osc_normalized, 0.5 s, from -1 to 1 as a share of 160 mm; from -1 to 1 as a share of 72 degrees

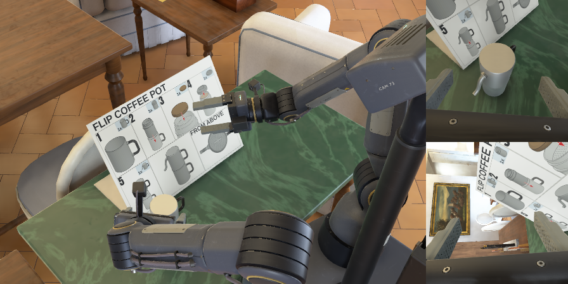R 483 -27 251, 66 73 -19, 0 -25 -97, 93. L 354 235 213, 48 -60 -64, -79 -62 0, 110. Camera -210 614 1121, 50 -49 -71, -70 -72 1

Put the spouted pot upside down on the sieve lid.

[0.000, 0.001, 0.000, 0.000, 0.000, 0.000, -0.68, -0.009, 0.009, 0.009, 0.000, 0.000, 0.000, -1.00]
